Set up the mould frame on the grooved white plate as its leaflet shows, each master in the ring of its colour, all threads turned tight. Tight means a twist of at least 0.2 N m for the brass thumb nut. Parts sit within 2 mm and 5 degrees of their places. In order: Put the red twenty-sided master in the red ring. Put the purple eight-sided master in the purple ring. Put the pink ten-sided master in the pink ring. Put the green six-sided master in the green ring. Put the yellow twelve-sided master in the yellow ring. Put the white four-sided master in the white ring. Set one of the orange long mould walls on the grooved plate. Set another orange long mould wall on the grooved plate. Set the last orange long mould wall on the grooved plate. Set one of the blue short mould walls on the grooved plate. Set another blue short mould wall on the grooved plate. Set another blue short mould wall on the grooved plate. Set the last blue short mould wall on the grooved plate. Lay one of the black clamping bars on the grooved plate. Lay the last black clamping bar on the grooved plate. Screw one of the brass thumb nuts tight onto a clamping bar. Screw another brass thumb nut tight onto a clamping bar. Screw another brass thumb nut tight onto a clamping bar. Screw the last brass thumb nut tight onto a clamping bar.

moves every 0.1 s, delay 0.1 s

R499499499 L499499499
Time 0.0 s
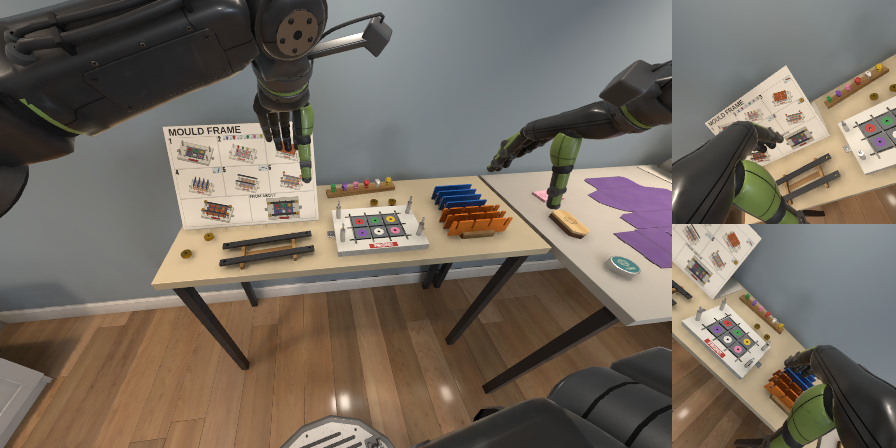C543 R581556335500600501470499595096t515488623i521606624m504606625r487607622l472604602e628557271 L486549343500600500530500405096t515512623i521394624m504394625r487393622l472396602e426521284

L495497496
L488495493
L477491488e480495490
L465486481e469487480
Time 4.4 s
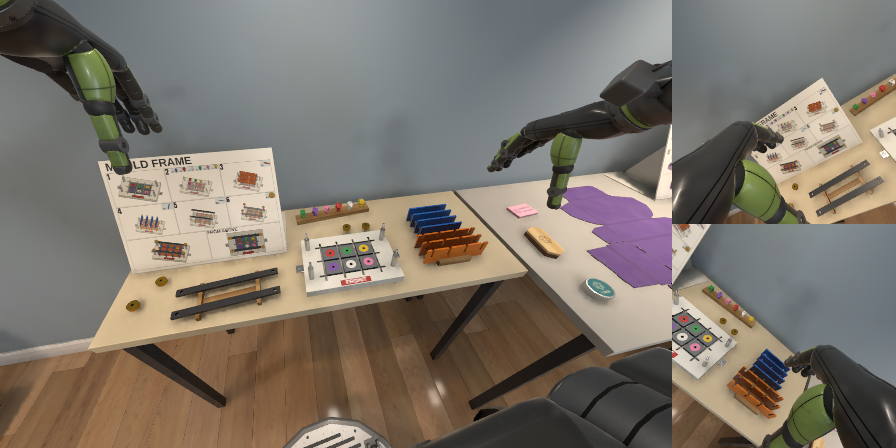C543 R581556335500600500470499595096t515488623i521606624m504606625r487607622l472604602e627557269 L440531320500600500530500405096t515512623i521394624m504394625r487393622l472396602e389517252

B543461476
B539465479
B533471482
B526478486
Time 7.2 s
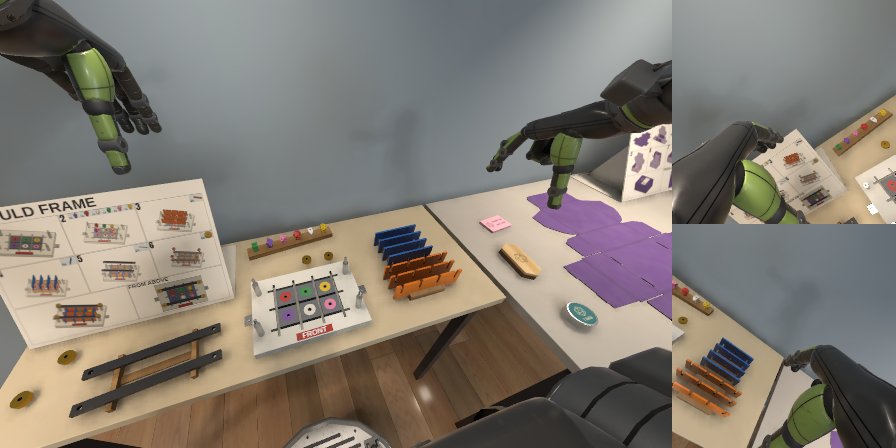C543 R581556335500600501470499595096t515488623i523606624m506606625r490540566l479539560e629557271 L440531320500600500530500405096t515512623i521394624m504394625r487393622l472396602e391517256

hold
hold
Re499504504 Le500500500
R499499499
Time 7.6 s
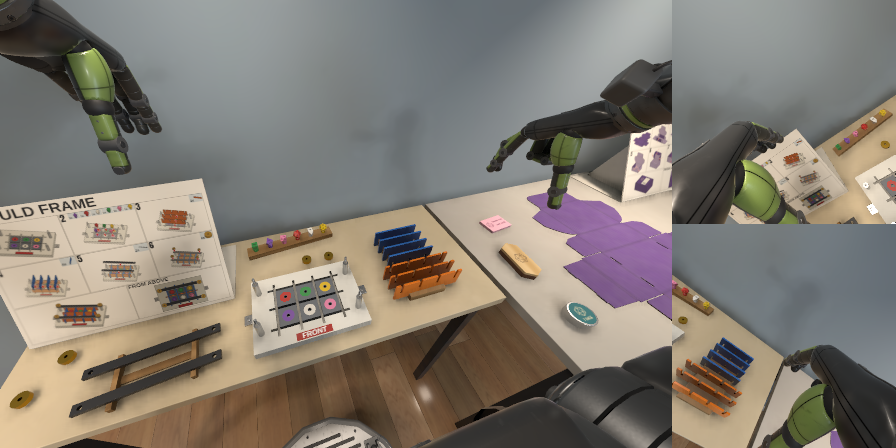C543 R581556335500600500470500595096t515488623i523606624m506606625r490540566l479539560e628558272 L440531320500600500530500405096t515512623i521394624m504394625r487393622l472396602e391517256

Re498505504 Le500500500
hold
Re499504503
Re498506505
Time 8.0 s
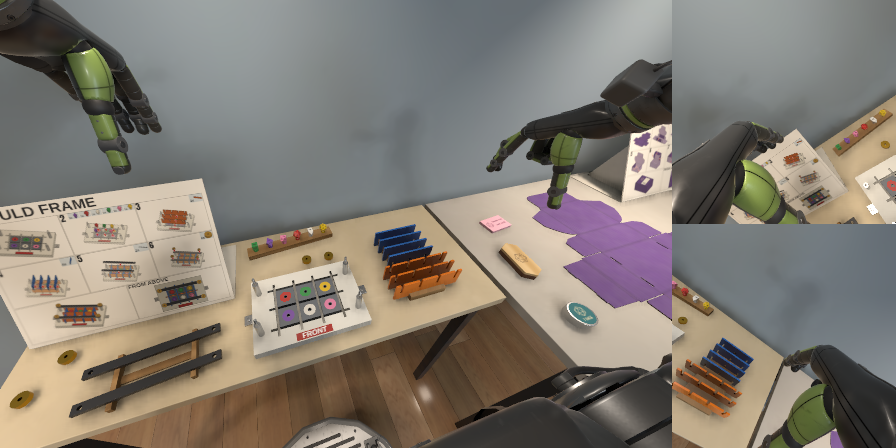C543 R581556335500600501470499595096t515488623i523606624m506606625r490540566l479539560e628560274 L440531320500600500530500405096t515512623i521394624m504394625r487393622l472396602e391517256

hold
Re497506507
hold
Re496505508
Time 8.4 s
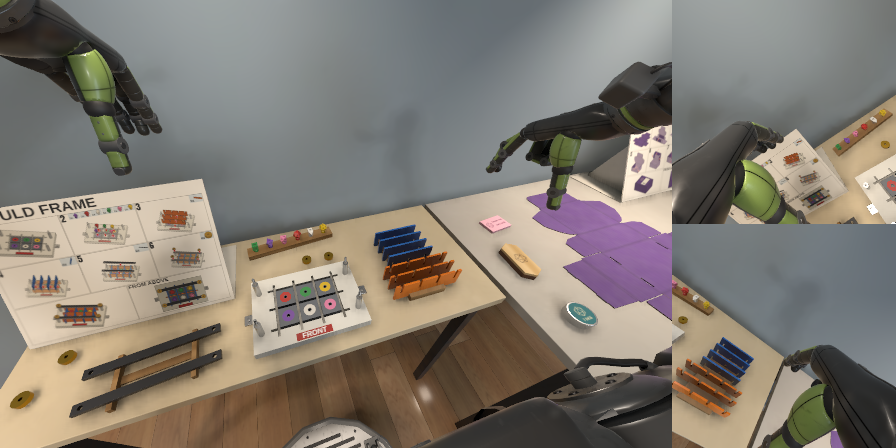C543 R581556335499600501470499595096t515488623i523606624m506606625r490540566l479539560e627562276 L440531320500600500530500405096t515512623i521394624m504394625r487393622l472396602e391517256

R499499499t500503501i500496501m500496500e495508510
R498501501500497500500t500512501i500485501m500488500e496510508
R497505504500494500500m500488500
R496511508500490500500t500512500i501489500m500488500
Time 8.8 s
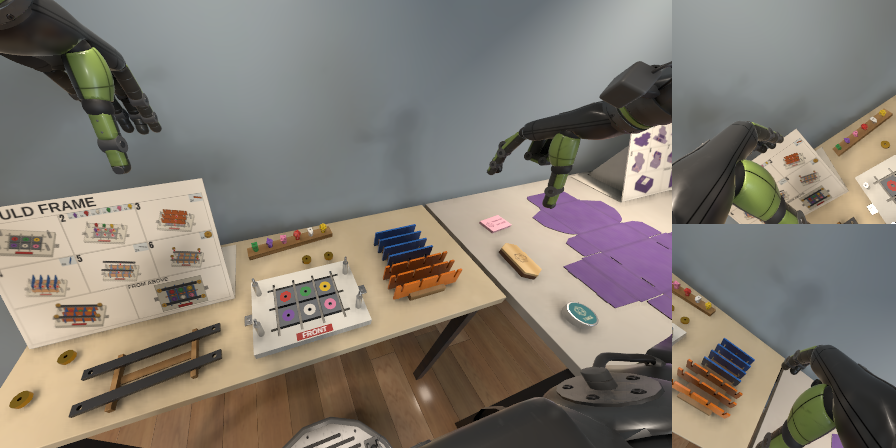C543 R581557336500600500467499595086t515496625i523595626m506598625r490540566l479539560e625565280 L440531320500600500530500405096t515512623i521394624m504394625r487393622l472396602e391517256

R494517512500485500500t500511500i501489500m500488500
R494520515500482500500t500513500i500488500m500488500
R493520516500481500500t500513500i500489500m500488500
R492520516501481500500t500511500i500488500m500488500
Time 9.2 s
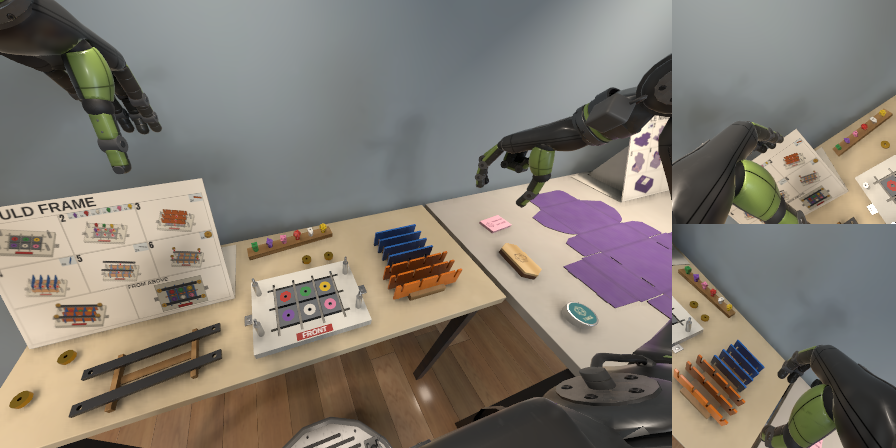C543 R579564342499600500446500584056t515510624i524580626m506583625r490540566l479539560e623570281 L440531320500600500530500405096t515512623i521394624m504394625r487393622l472396602e391517256

R489521515501481500500t500510500i500495500m500489500
R481525515500482500500t500507500i500495500m500495500
R472529514500484500500t500503500m500497500e490510514
R462528509501489500500t500499500e484522518
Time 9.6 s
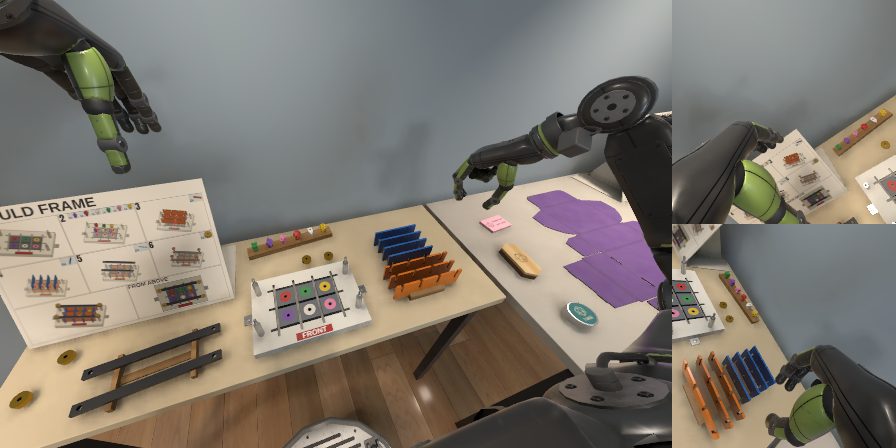C543 R572576349500600500425500566035t515522624i524572626m506572625r490540566l479539560e622572283 L440531320500600500530500405096t515512623i521394624m504394625r487393622l472396602e391517256

R454525504t501508499i499495499m500494499r500501498l500500499
R449522498501501500500t500502500i500500499m500499500r500501500l501500500
R448518494500506501500i500501500m500501500
R448515492500509501500r500500501e483512517
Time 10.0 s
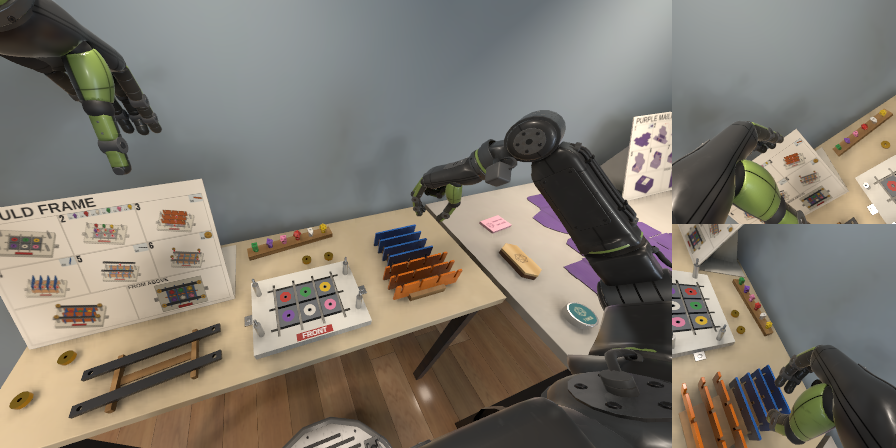C543 R552587350500600500422500562029t516525624i523569625m506569625r490540565l479539560e615580291 L440531320500600500530500405096t515512623i521394624m504394625r487393622l472396602e391517256

R448513490501511500500
R448512488501513500500
R447512488500513501500
R447511488500513501500
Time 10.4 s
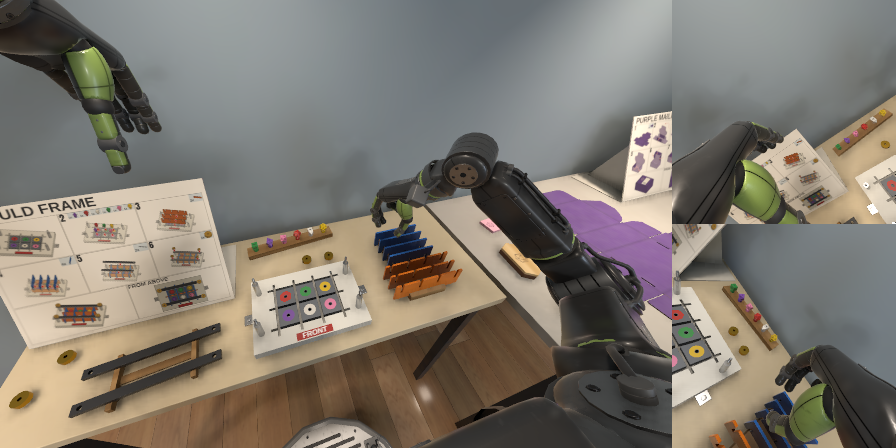C543 R529593346500600500434500575032t515523624i524571625m506571625r490540566l479539560e605586300 L440531320500600500530500405096t515512623i521394624m504394625r487393622l472396602e391517256

R447511488501514500500
R447512490501515500500
R447513494500516500500
R450512500500517500500
